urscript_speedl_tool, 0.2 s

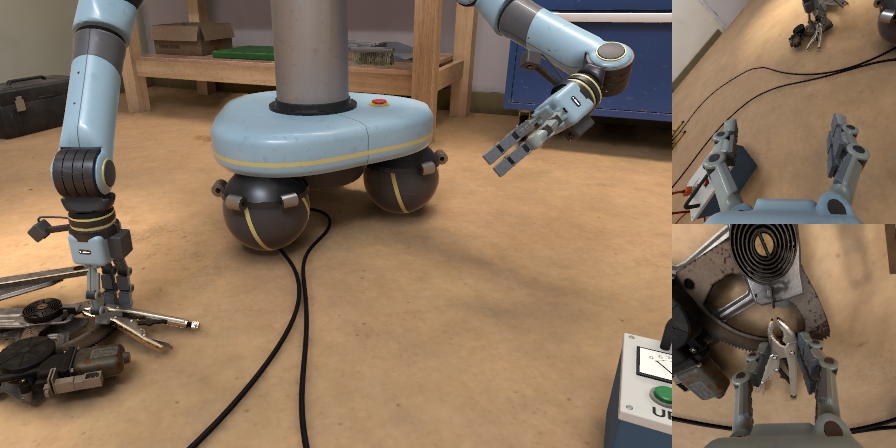R -368 462 722, -3 100 2, 12 -1 99, 37. L 257 238 775, -76 48 -45, -16 52 84, 104. Camera 502, -1 41 91, 100 2 0

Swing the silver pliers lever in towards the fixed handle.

speedl(in_tool([0.000, 0.000, 0.002, -0.01, 0.02, 0.00]), a=5) # right
rq_move(115) # right
speedl(in_tool([0.000, 0.000, 0.000, 0.00, 0.00, 0.00]), a=5) # left
rq_move(1) # left
